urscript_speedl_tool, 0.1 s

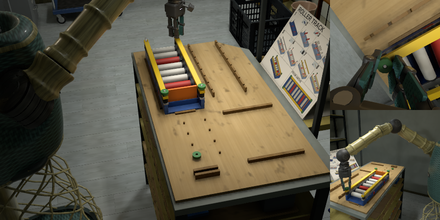R 8 869 1764, 0 100 0, -59 0 -81, 26. Base. Camera 989, -3 60 80, 100 5 0

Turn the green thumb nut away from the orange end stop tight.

speedl(in_tool([0.000, 0.000, 0.000, 0.02, 0.03, 1.68]), a=5)
rq_move(255)
set_base([0.000, 0.000, 0.00])
